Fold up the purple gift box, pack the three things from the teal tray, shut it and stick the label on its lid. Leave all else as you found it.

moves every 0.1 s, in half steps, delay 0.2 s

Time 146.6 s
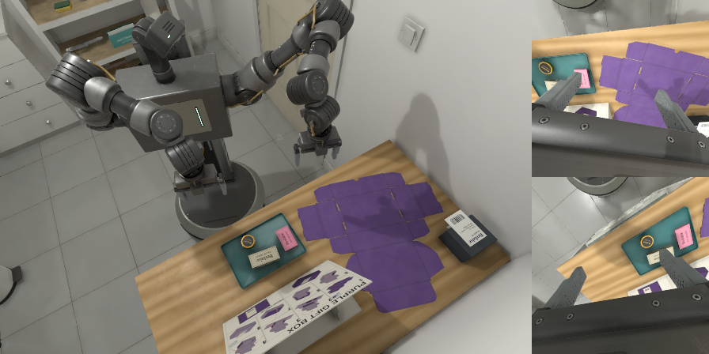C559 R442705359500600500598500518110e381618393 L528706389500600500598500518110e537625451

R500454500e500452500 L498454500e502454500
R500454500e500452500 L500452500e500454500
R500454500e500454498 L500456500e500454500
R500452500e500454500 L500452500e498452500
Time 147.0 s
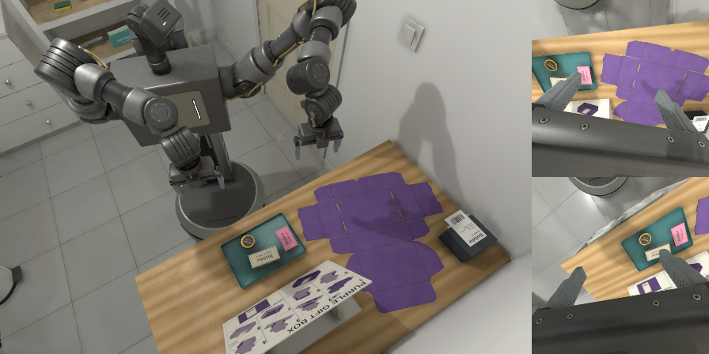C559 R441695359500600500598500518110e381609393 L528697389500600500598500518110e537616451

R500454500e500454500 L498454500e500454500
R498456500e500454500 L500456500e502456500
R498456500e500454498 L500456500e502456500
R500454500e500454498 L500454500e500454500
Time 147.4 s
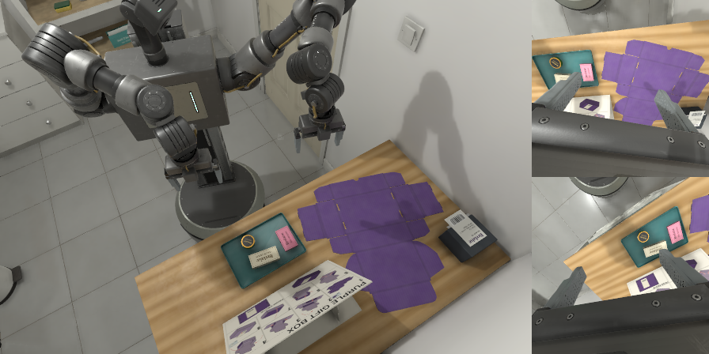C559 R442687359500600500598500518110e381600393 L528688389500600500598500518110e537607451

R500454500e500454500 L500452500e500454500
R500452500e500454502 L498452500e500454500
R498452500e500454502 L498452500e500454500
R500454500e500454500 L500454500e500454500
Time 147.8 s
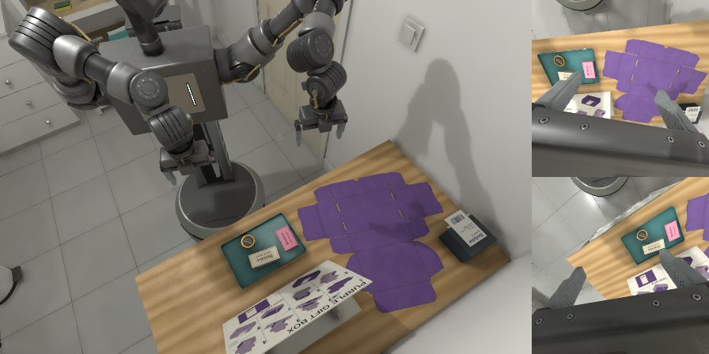C559 R442678359500600500598500518110e381591393 L528680389500600500598500518110e537599451

R500456500e500454498 L500456500e500454500
R500456500e500454498 L500456500e500454500
R500460500e501456498 L500460500e502456500
R498466500e501458496 L500466500e505460497
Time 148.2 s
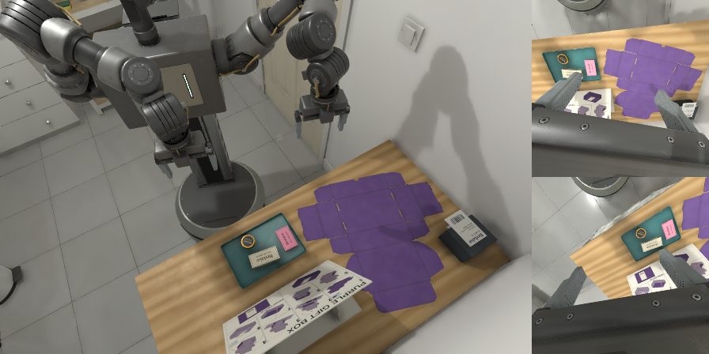C559 R442669359500600500598500518110e381583393 L528671389500600500598500518110e537590451

R498476500e501468496 L498476500e506472499
L498486500e504484499
R500496500
L500498500
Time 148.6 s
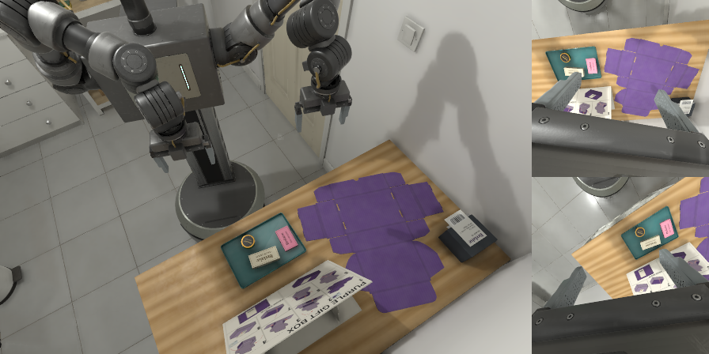C559 R441663359500600500598500518110e382575392 L528664389500600500598500518110e538582451

hold
L500498500
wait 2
R502502501
R507506504501502498500
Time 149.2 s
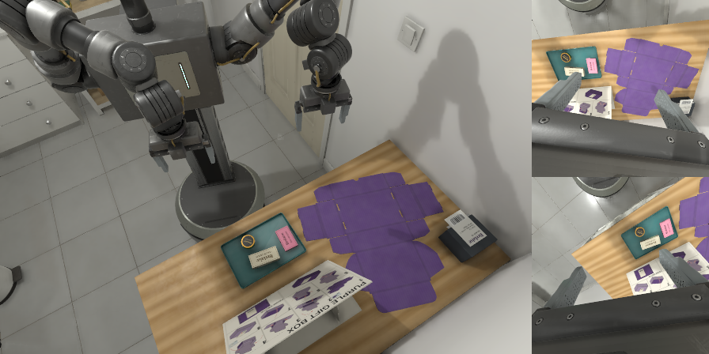C559 R441662359500600500598500518110e382574392 L528664389500600500598500518110e538582451

R513512509505504495500
R518518514508506492500
R525524519510508491500
R533530525514510489500
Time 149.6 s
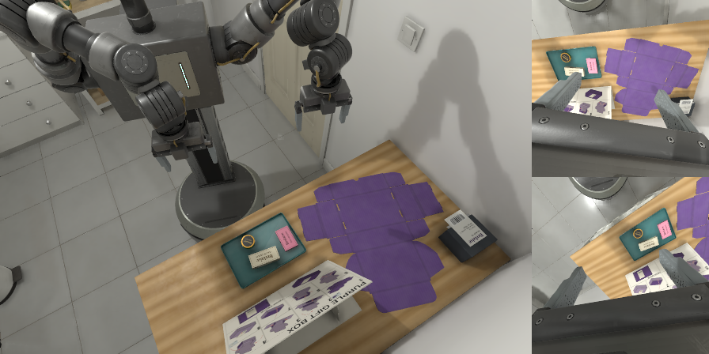C559 R443664360502600502599498516110e382575391 L528664389500600500598500518110e538582451

R540532531515512486500
R546534538521516483500
R550534546524518482500
R555532551528522481500
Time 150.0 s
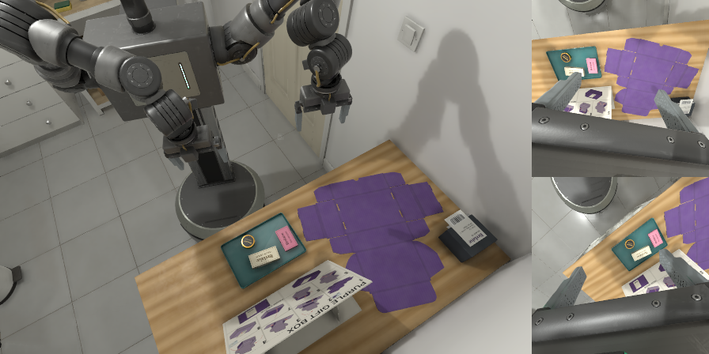C559 R450669365510599510599489509110e381579384 L528664389500600500598500518110e538582451

R561528555532526478500
R563520559536530477500
R567512564542534478500e485570438
R569500564548536478500e485578438
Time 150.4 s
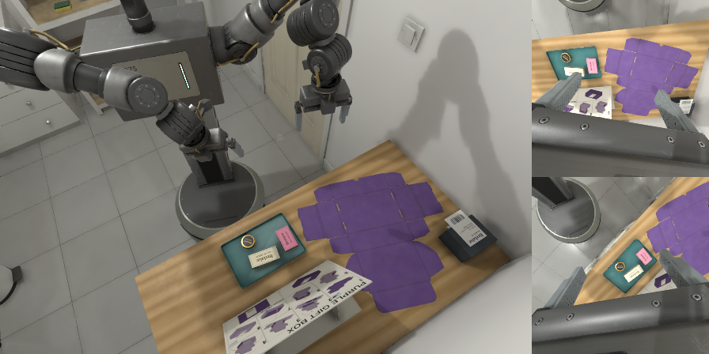C559 R461675375525593526597476490110e380589374 L528664389500600500598500518110e538582451

R568490562555540479500e483588436
R569476558563544479500
R566462546569548479500
R561450533574550482500
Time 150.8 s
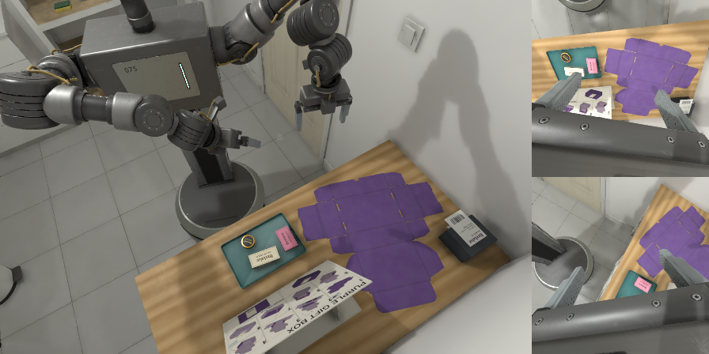C559 R474675387546577545587472459110e377603362 L528664389500600500598500518110e538582451

R556438518581552485500
R549430499589552487500
R538430479594548488500
R529434466597542491500
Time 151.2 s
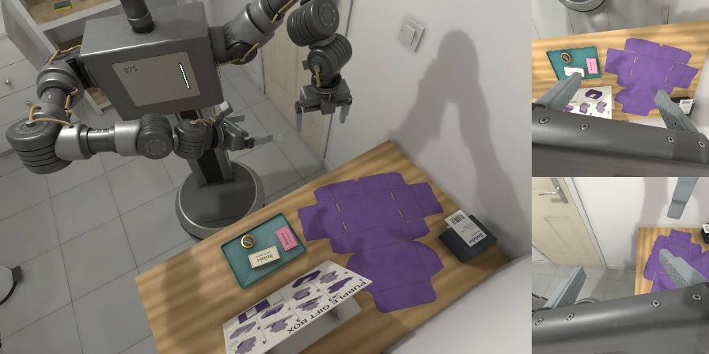C559 R486666393570545555564494424110e373624351 L528664389500600500598500518110e538582451

R520446462597532491500
R512462462594524490500e489658507
R503482454592524490500e484664518
R490506439587530496500e472660529
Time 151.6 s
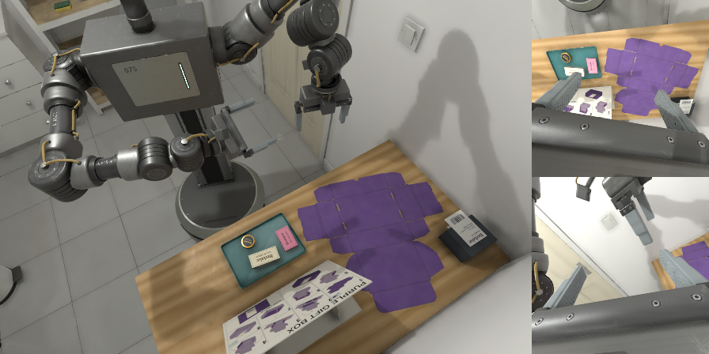C559 R491654387586506551544542421110e367650346 L528664389500600500598500518110e538582451

R471534421585540502500e451654536
R448564410581548512500e433648545
R428588406582554517500e421642556
R411606412581556520500e415632567
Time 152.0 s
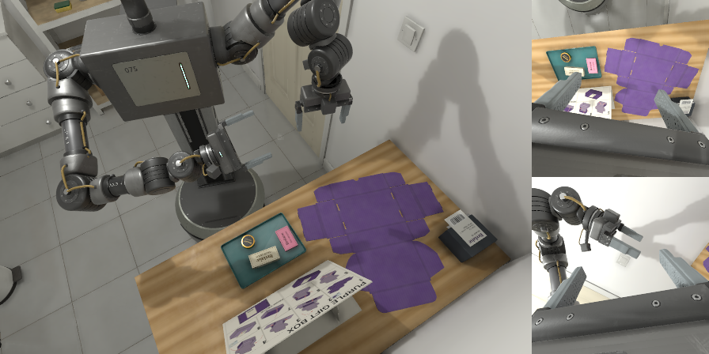C559 R488656374595481526530580448110e362680351 L528664389500600500598500518110e538582451

R397620420581558522500e414622578
R385628433579558520500e414612588
R378624445576556519500e424598594
R375616450577558512500e437590599
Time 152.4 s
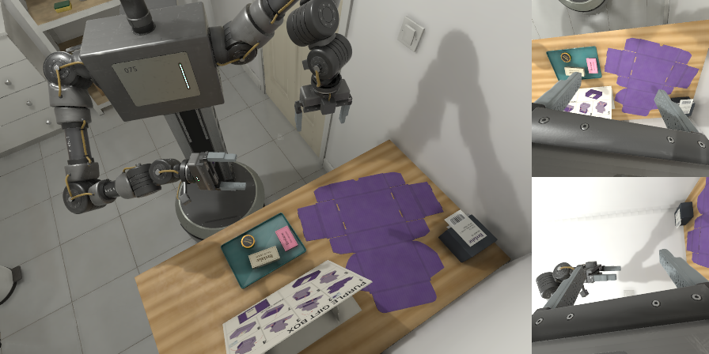C559 R471677358598492482506599492110e346706363 L528664389500600500598500518110e538582451

R381596448579558504500e461582602
R389586446581562493500e486576606
R394580445581564487500e503568608
R394584451576564484500e513560608
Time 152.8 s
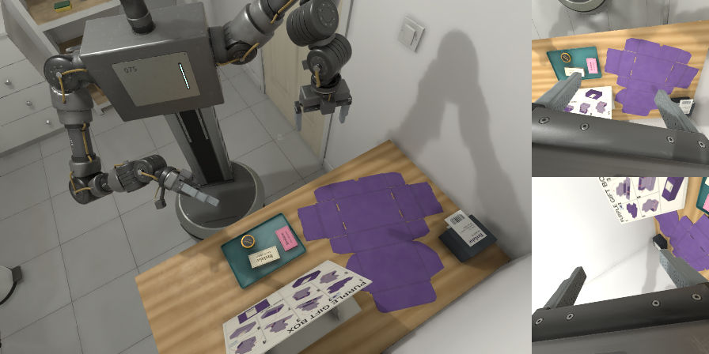C559 R447698348584517449507591541110e333723381 L528664389500600500598500518110e538582451

R388588463574564484500e517552607
R384596478572564485500e517546607
R381598493569562486500e516536603
R384598507563560489500e513530598
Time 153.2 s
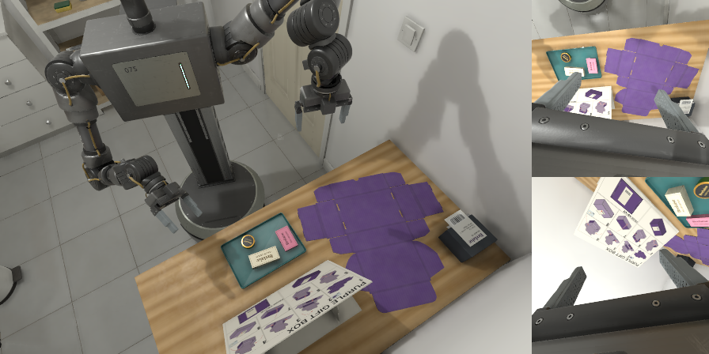C559 R426715340562540433539559571110e333735401 L528664389500600500598500518110e538582451

R387596519559556490500e511522588
R396588531554552493500e506514579
R404580537548548495500e502510567
R413570539542544496500e499506558
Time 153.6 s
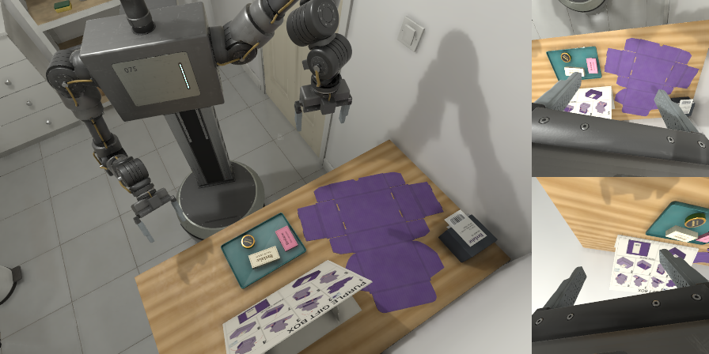C559 R405733342540564435569525568110e336741421 L528664389500600500598500518110e538582451

R425562540536538497500e500504551
R437552540531532499500
R449540535525526500500
R460532530520520499500
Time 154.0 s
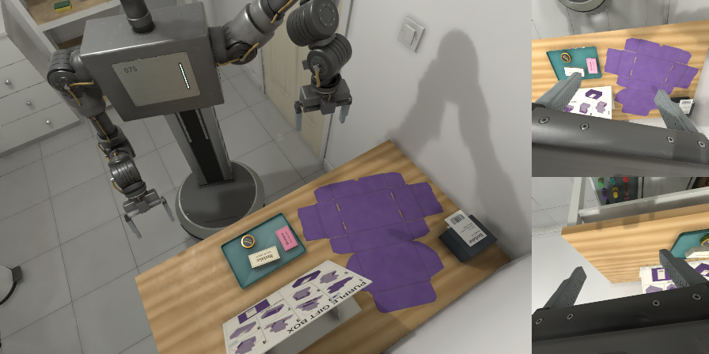C559 R389747350526580446586506550110e337743434 L528663389500600500598500518110e538582451

R472522521515514501500e507500521
R485514514508508500500e507500513
hold
hold
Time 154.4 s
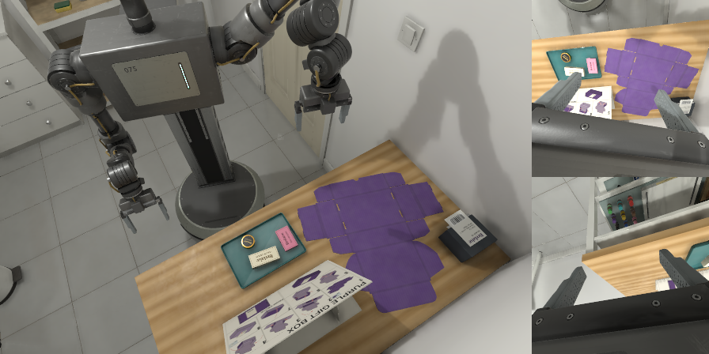C559 R382753356520586453592500539110e337743440 L528664389500600500598500518110e538582451

hold
R500500500500500500488 L483516479490506511488
R500500500500500500476 L467534458480514521476
L451546440471520534500
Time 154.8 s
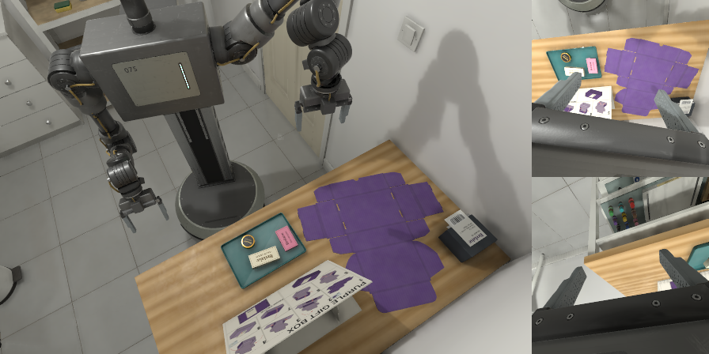C559 R381753356519586454592500538110e337743441 L528664389500600500598500518110e538582451

R502500500500500500465 L443546431464522539476
R500500500 L431538426455520546500
R498500500500500500482 L424524424448516547487
L429504426438510552500
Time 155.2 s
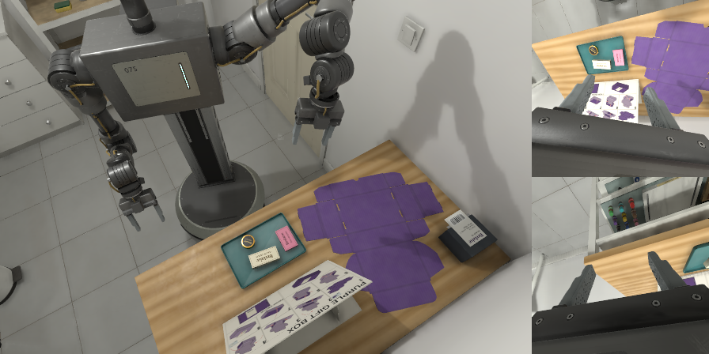C559 R381753356519586454592500538074e337743441 L519672378478596482597523503074e547593452

R500500500500500500488 L443486431434504553488
L467470440428498550500
R502498501500500500488 L494462450426490542488
L525466465425480530500
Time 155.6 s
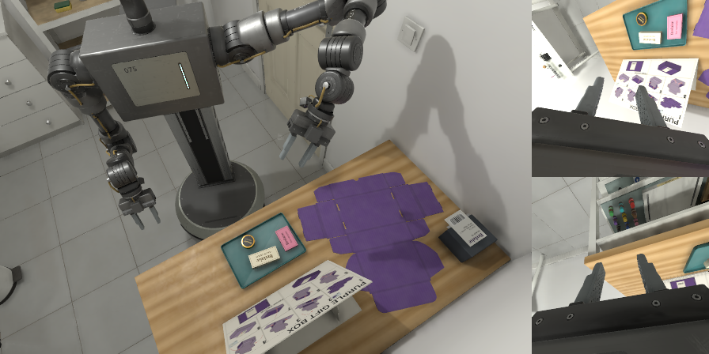C559 R381753356519586454592500538049e337743441 L506672364448570452585551483049e560616458

R498500500500500500488 L546480479428472519488
L564508493437466503500e483700582
R500500500500500500488 L570540502446462488488e464680574
R500500500 L563576507461462472500
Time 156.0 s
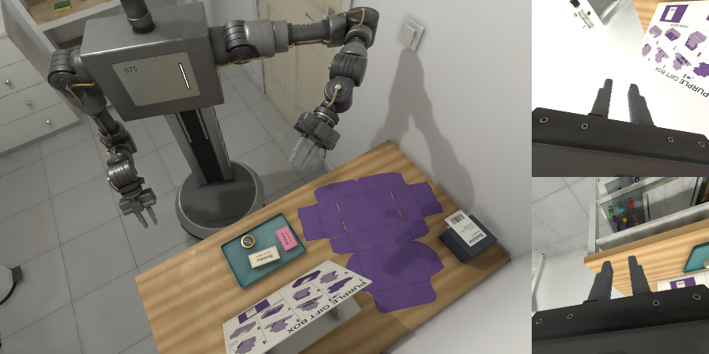C559 R381753356519587454592500538025e337743441 L511667358447530421578553468025e565649472

R498500500500500500488 L545606508474462461488
L513632503488468451500
L483650498502474448500
L449658492512484448500
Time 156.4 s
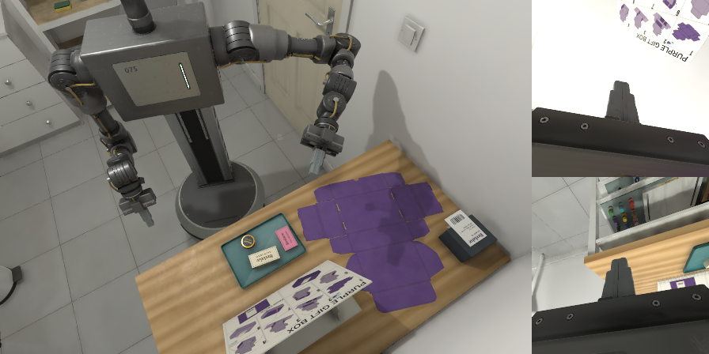C559 R381753356519587454592500538000e337743441 L522682359473516405593530479000e558679484

L421654486521492450500
L392646485527498457500
L373634485531500466500
L362618492533502476500
